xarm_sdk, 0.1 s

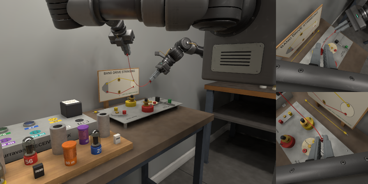R 588 -107 170, 39 59 -71, 84 -55 0, 8. L 588 79 325, 32 -62 -72, -89 -46 -1, 9. Base. Camera -110 659 309, 71 -67 -21, -68 -73 0
right.set_servo_cartesian([587.7, -106.7, 169.8, 179.7, -45.0, 57.0])
right.set_gripper_position(64)
left.set_servo_cartesian([588.1, 79.3, 325.4, -179.4, -44.1, -63.2])
left.set_gripper_position(67)
base.move(0.0, 0.0, 0.0)

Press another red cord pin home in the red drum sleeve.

right.set_servo_cartesian([559.5, -100.7, 211.6, 179.7, -45.0, 58.0])
right.set_gripper_position(0)
left.set_servo_cartesian([558.9, 115.1, 293.4, -179.9, -43.1, -62.8])
left.set_gripper_position(0)
